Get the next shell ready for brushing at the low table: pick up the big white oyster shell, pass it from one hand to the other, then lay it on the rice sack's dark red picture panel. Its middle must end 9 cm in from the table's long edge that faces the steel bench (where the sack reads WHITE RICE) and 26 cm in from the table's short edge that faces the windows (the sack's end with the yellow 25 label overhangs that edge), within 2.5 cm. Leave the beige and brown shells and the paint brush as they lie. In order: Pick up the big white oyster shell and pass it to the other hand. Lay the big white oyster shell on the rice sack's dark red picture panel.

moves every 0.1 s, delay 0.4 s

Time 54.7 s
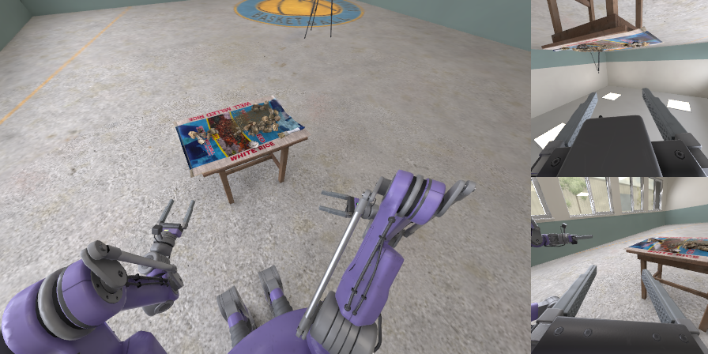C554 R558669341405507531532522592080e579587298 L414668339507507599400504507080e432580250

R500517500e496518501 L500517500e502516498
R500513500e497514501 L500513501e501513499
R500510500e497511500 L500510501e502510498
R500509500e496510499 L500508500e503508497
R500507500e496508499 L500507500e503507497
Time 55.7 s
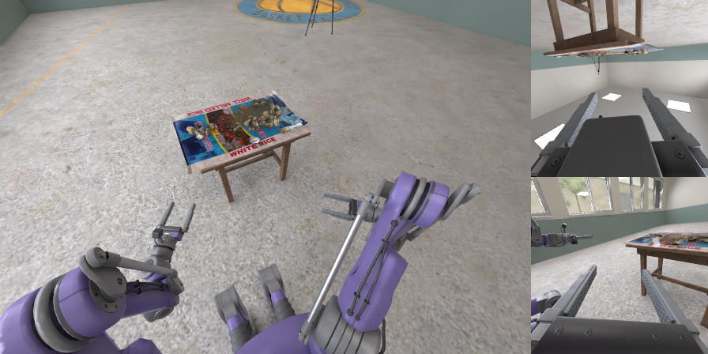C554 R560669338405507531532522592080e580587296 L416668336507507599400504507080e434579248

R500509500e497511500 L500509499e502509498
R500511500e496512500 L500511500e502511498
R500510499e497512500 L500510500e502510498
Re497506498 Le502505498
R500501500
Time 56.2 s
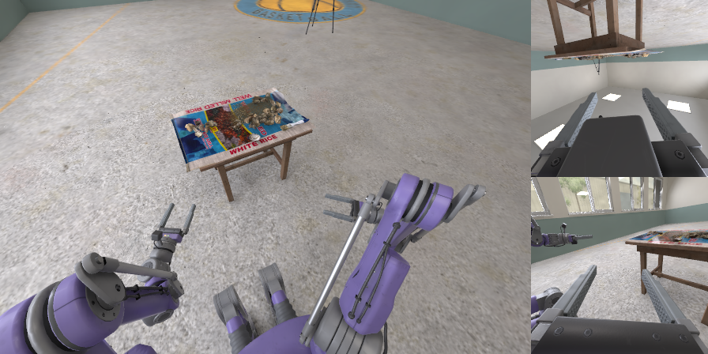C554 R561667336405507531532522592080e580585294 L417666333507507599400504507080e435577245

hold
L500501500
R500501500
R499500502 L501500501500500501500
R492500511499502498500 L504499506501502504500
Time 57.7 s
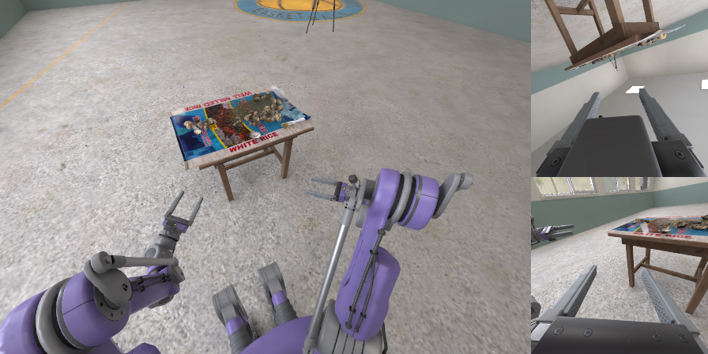C554 R545664358412523541545522586080e563575290 L427662343524502597406473523069e438578246

R472497544497508491500 L515497520506509515497
R472497544496507491500 L515497520506509515500
R471497544497507492500 L515497520505509516497
R472497544497507492500 L515497519505509516500
R472497543497507492500 L515497519505509515497
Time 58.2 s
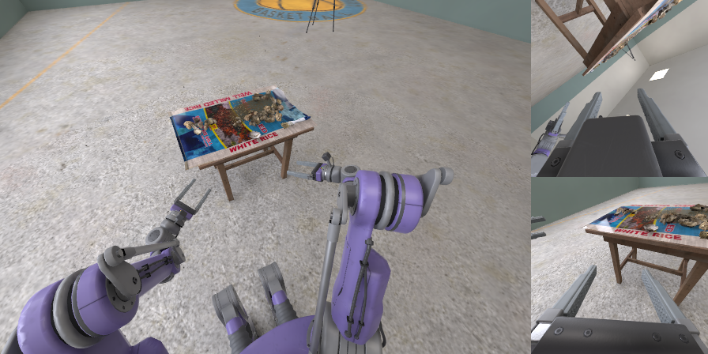C554 R530662381422539549559519579080e550570286 L435660354539501592423445534060e439580249

R472497543497507492500 L515497520505509515500
R472497543497507492500 L515498520505509515497
R472497544497507492500 L514498520506509515500
R472497544497508492500 L514498520506509515497
R472500543497508492500 L515498519505509516500
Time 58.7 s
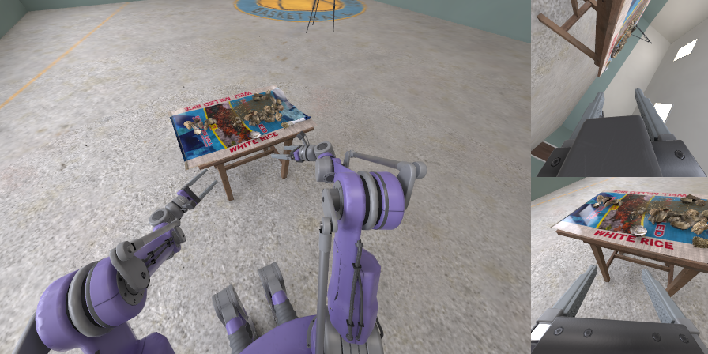C554 R514661404435553554570513570080e543571286 L443658365553506584449423538054e440582252

R473504542497507492500 L514498519505509516496
R477510538498506493500 L514498520505509515500
R481514533498506494500 L514498520505509515497
R486515526498505495500 L514498519506508515500
R489513518499503496500 L514498518506508515500
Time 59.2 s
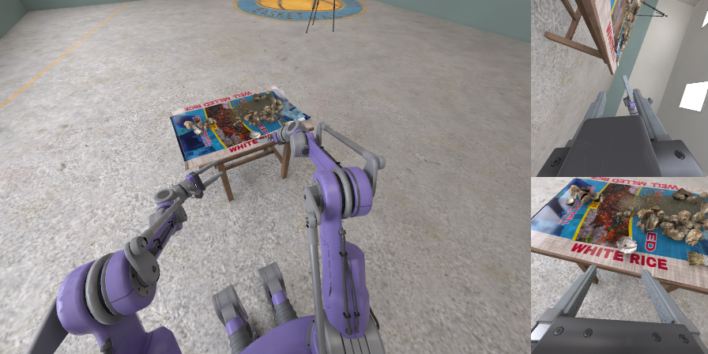C554 R499660427451566558580506560080e537578294 L451657376564515575480409536044e441584255

R495507510 L512499517505508513500
L509499514503506511500
L505499507502503506500
L501500502501501502497
L500500500500500500497
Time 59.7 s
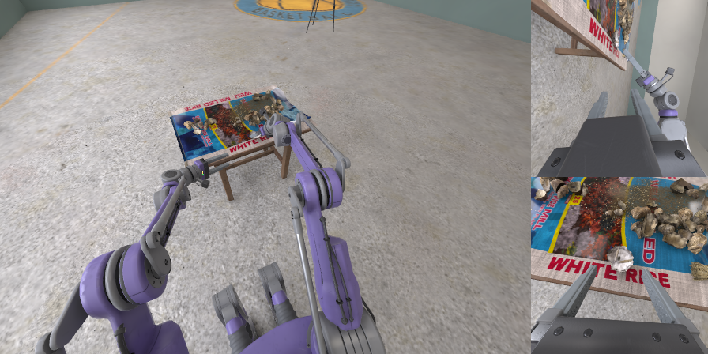C555 R491667441463572558584500554080e531593305 L458656386570527566512404527041e444588259

L500500500
hold
hold
R497506505
R493511510
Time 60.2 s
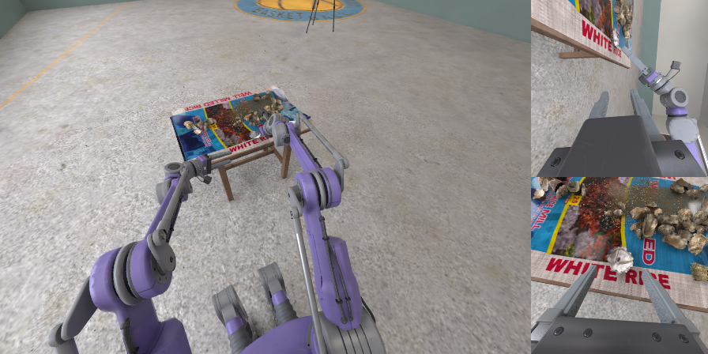C554 R491667442463572559584500554080e531594306 L460656389570531564520405524038e444590261

R491515514499501500500
R491517515
R491517515
R492515513
R493513511
R495511509
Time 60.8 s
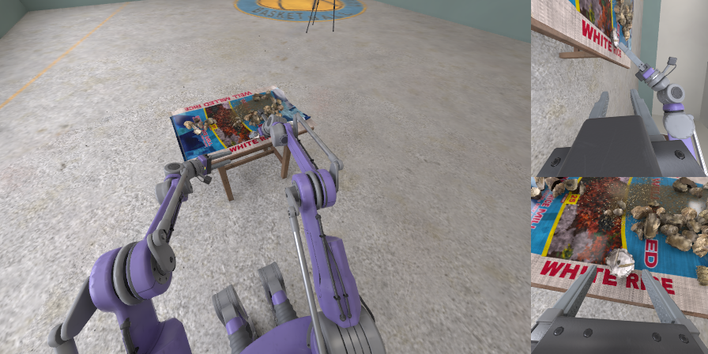C554 R488671445463572558585500553080e530601309 L460656389570531564520405524038e444590261

R496508506
R497505504
hold
hold
R500500500
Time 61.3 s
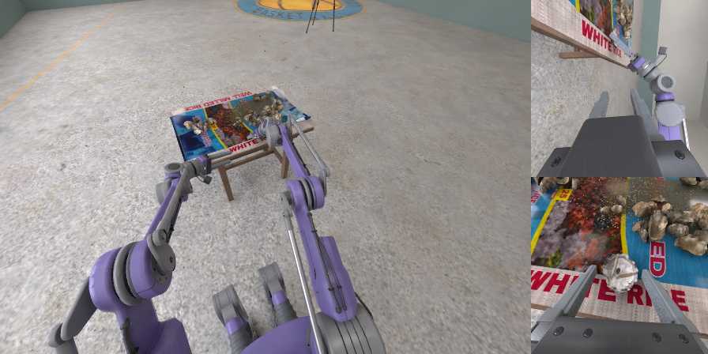C554 R484678452463572558585501553080e528615315 L460656389570531564520405524038e444590261

R500500500501500500460
R500500500501500500460
R500500500500500500460
R500500500500500500460
R500500500500500500490
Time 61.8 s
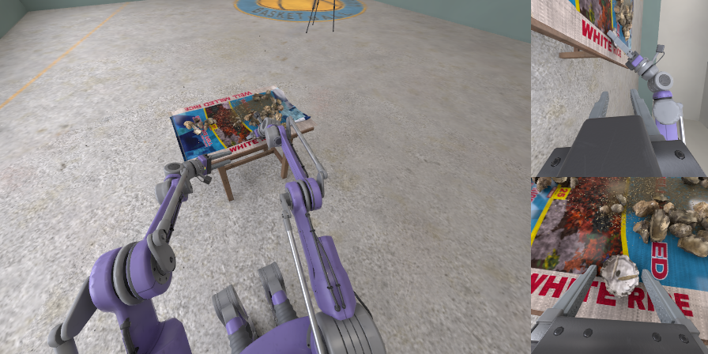C554 R483680453463572559585500553080e528619316 L460656389570531564520405524038e444590261

R500500500500500500490
R500500500500500500490
hold
hold
hold
hold
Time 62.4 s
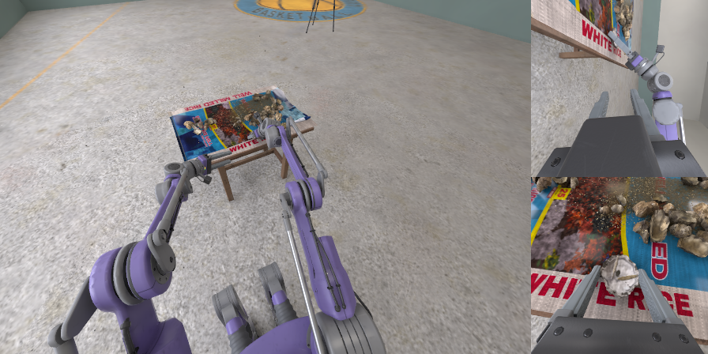C554 R483680453463572559585500553065e528618316 L460656389570531564520405524038e444590261

hold
R500491498500499500500
R500482495500498500500
R499479489500493500500
R497483483500488500500
R495488479499485500500
R494492477499483500500
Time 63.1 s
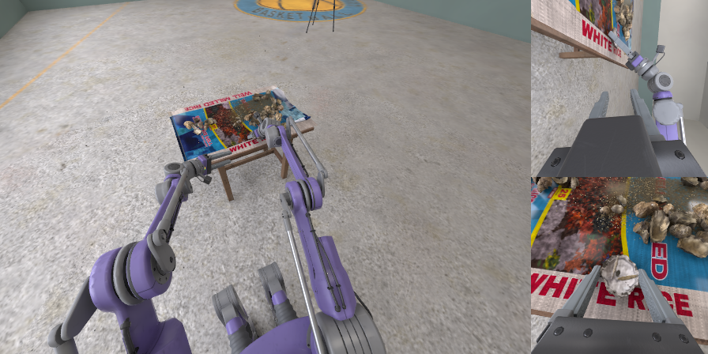C555 R483678453463572559585500553065e528617315 L460656389570531564520405524038e444590261

R494493476500482500500
R494493475500482500500
R494493474500482500500
R494494475500482500500
R494494475499482500500
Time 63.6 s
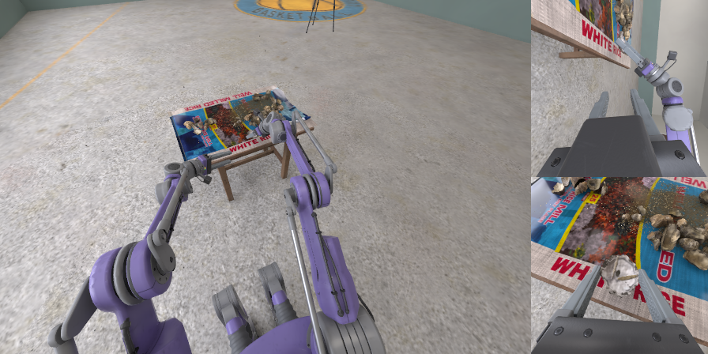C554 R482670444451572549571500570065e530606312 L460656389570531564520405524038e444590261

R495494475499482500500
R495493475500482500500
R495493475500482500500
R495493474499482500500
R495494474499482500500
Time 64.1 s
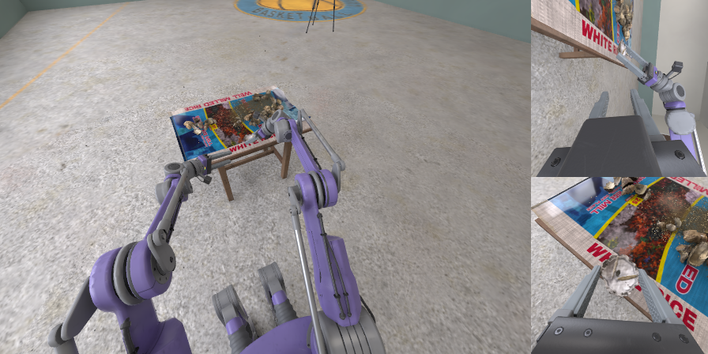C554 R478667430438572531544500590065e532601310 L460656389570531564520405524038e444590261

R496494475500482500500
R496493475500482500500
R496494477499483500500
R496495479499485500500
R497496483500488500500
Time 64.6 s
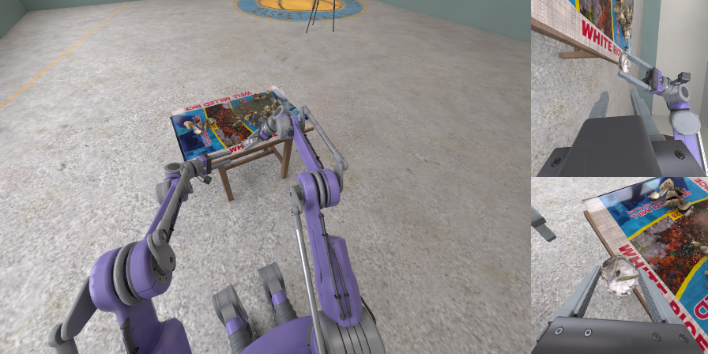C554 R476663416431572509513500599065e533599309 L460656389570531564520405524038e444590261

R499497487500492500500
R500498493499495500500
hold
hold
hold
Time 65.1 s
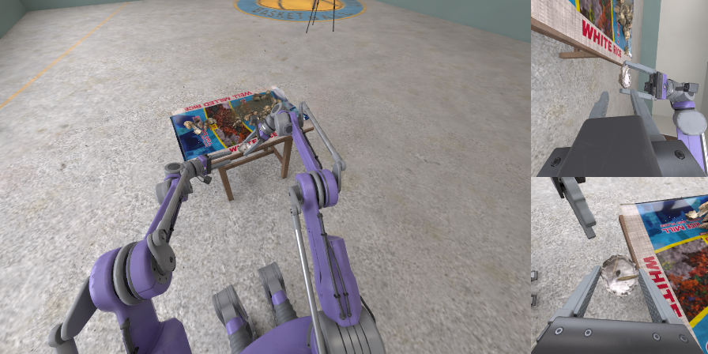C554 R474660405432572489484500599065e532600310 L460656389570531564520405524038e444590261

L506502507500500501500
L513505514500501502500
L518506517501501502500
L518506518501501502500
L517506516
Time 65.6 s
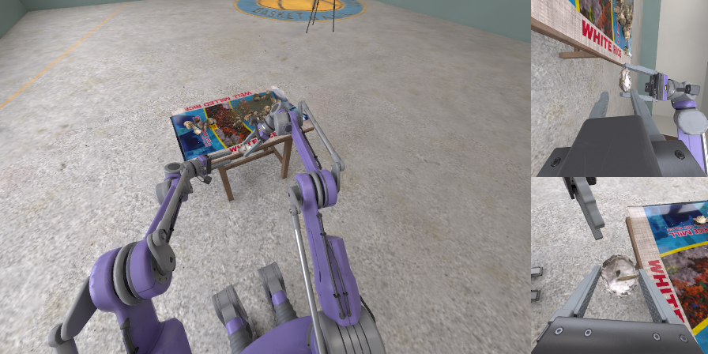C554 R474660403433572485479501598065e532601310 L460656389570531564520405524038e444590261

L514506513
L510505509
L507503506
L504502503
L501501501
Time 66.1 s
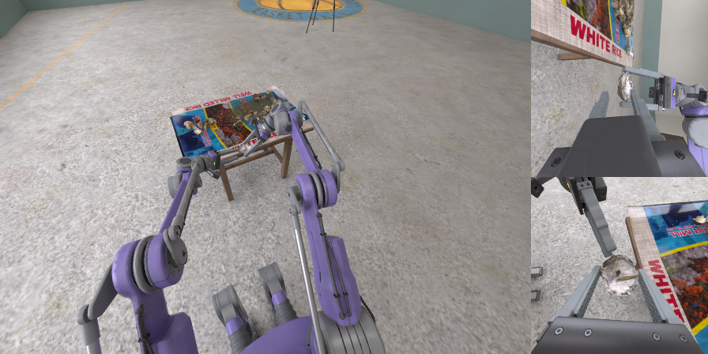C554 R474660403433572485479501598065e532601310 L469659397570533563523406523038e447596266

hold
L499500500500500500462
hold
L500500500
hold
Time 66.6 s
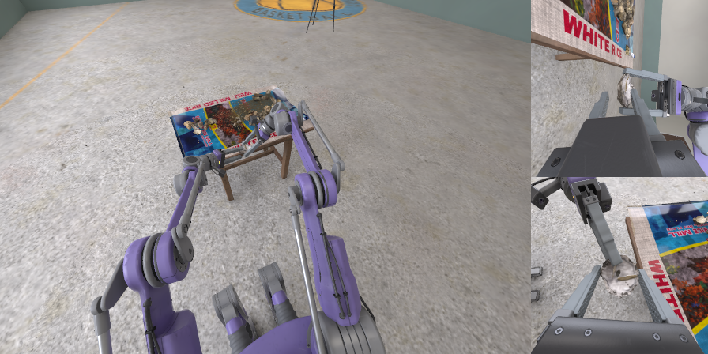C554 R474660403433572485479501598065e532601310 L472660400570533563523406523038e448598268

hold
R500500500500501501500
hold
hold
hold
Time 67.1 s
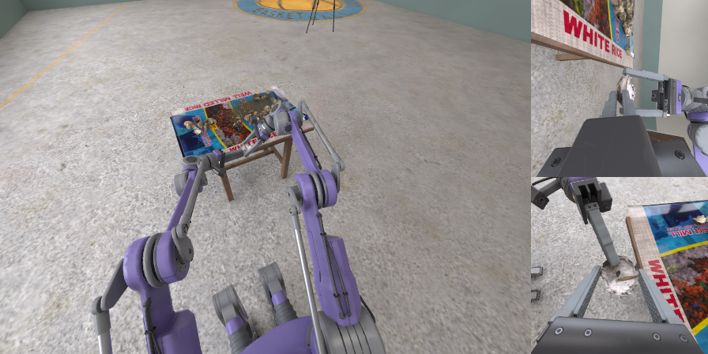C554 R474660403433573485479501598065e532601310 L472661400570533563524406523009e448598268

R500500501500500500515
hold
R500500500
hold
hold
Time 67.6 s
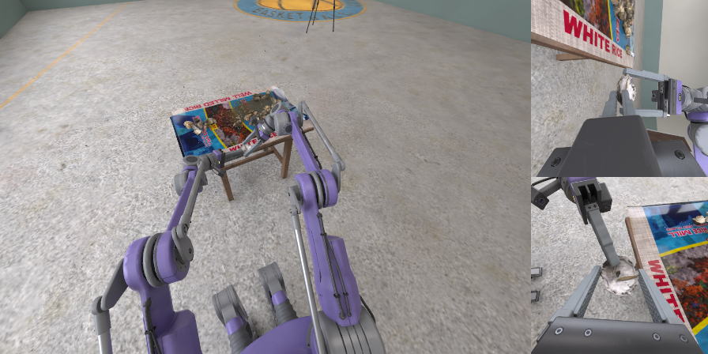C554 R474660403432572485480501598065e532601310 L472661400570533563524406523008e448598268

hold
R504495501
R512487503
R522479504
R529475503
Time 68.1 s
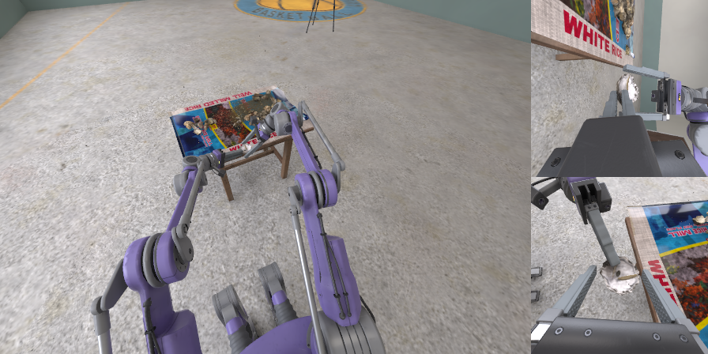C554 R474660403432572485480501598080e532601310 L472660400570533563523406523007e448598268

R536475501 L499500503500498501500
R542478498 L498502509499495501500
R545480496 L497504515499492501500
R546482495 L495505520499489501500
R542484495 L494506524498486501500
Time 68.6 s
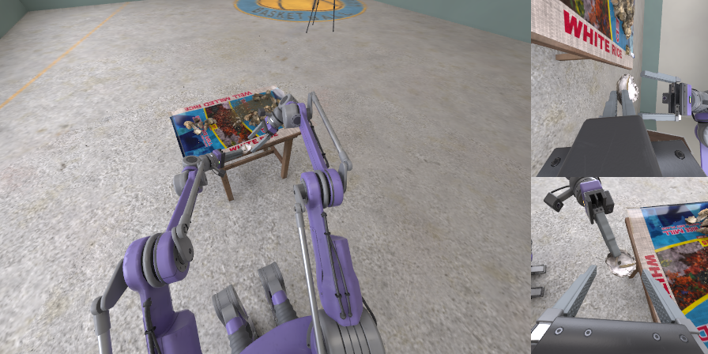C554 R484650404432572485480501598080e536600310 L472661400570533563524406523007e448598268

R537486495 L493507527498483501500
R529489496 L492508529498481502500
R523491497 L491508531497481502500
R515494498 L491509531497481502500
L491509530497481502500
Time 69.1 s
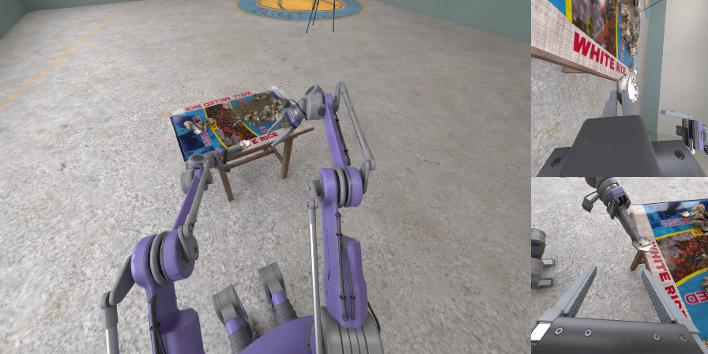C554 R507640402432572486480501598080e544594308 L469663410556536574520407530007e450600269

L491509529498482502500
L492508526498484501500
L494511522499487501500
L497516517500491501500
L498519512500495501500
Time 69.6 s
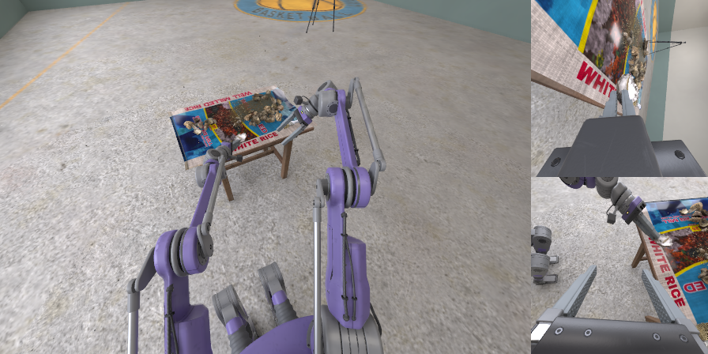C554 R516637401432572485480501598080e548593307 L465668427527542587511409540007e456607274

L500517507
L501510503500499500500
L500504500
hold
hold
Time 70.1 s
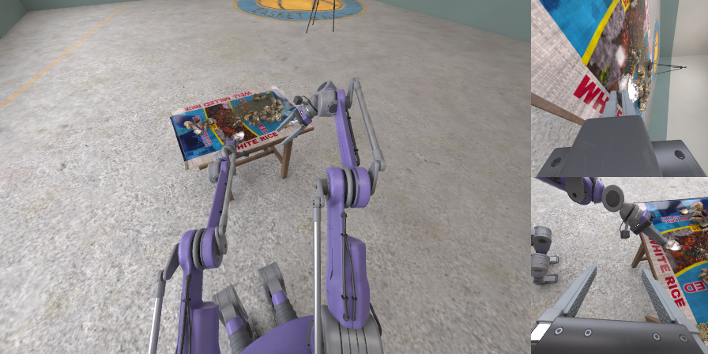C554 R516637401432572485480501598080e548593307 L462676436511543589506410543007e461622279

hold
L500497500500500500510
L500494501500500500514
L501492501
L501492500500500500513
L500494498
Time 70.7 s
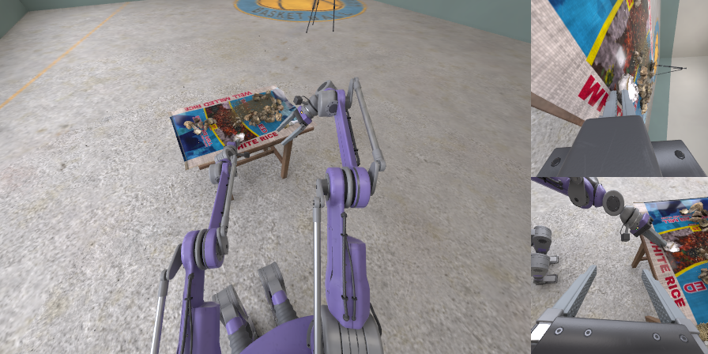C554 R516637401432572485480501598080e548593307 L462677437510543590505410543007e461625280

L499495496
L499497492
L498498487500500500506
L498496482
L497492477499500500503
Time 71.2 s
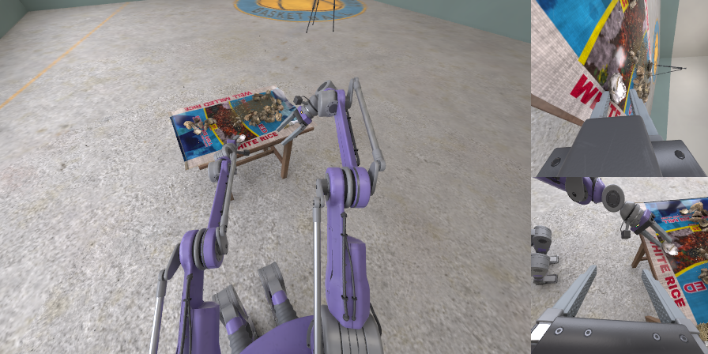C554 R516637401432572485480501598080e548593307 L462674436510543590505410543034e461623279

L497485473
L496479472500500500519
L497478474
L497479477500500500523
L498482481
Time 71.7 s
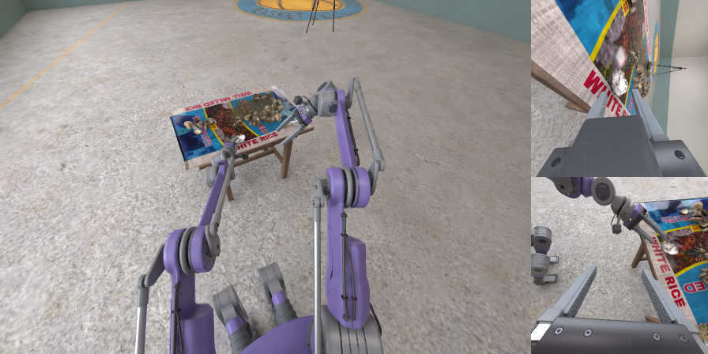C554 R516637401432572485480501598080e548593307 L461670427510544589505410543043e459608275

L498486485
L499493492
L499498497
hold
hold
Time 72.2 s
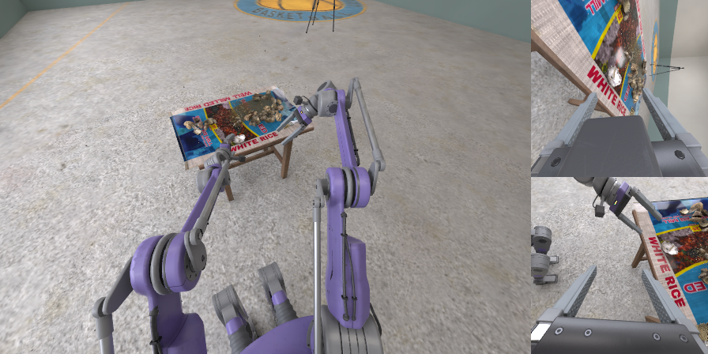C554 R516637401432572485480501598080e548593307 L460660415510543590505410543080e458590265

hold
hold
hold
hold
hold
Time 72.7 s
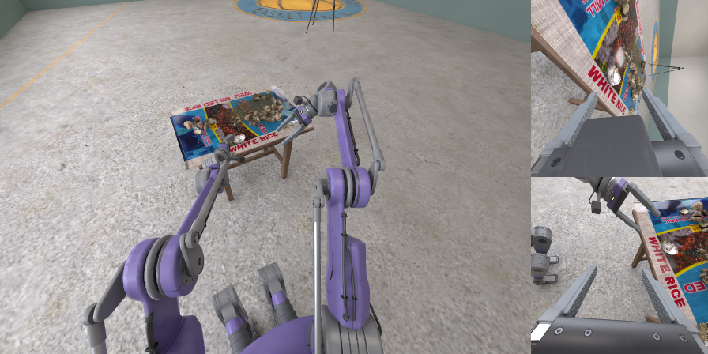C554 R516637401432572485480501598080e548593307 L460658413510544589505410543080e458588263

hold
hold
hold
hold
hold
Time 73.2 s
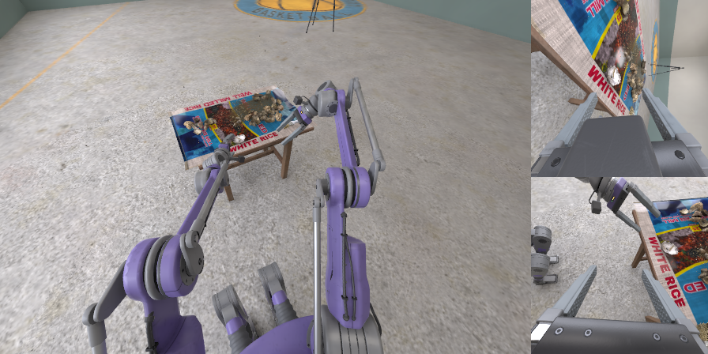C554 R516637401432572485480501598080e548593307 L460659413510544589505410543080e458588263

done
